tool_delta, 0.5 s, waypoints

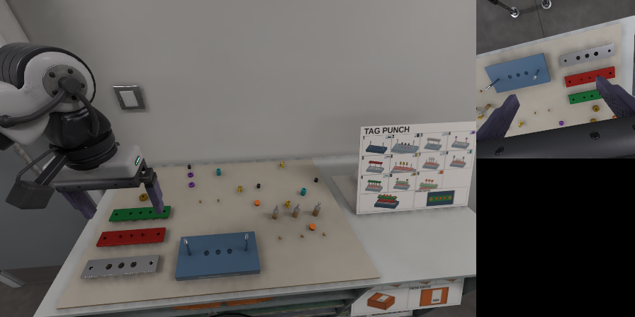R -203 289 217, 0 100 0, -100 0 -8, 110. Base. Head -5 39. Camera 1463, 0 63 78, 100 0 0

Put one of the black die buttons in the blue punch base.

R481480491500500512460 B500500500
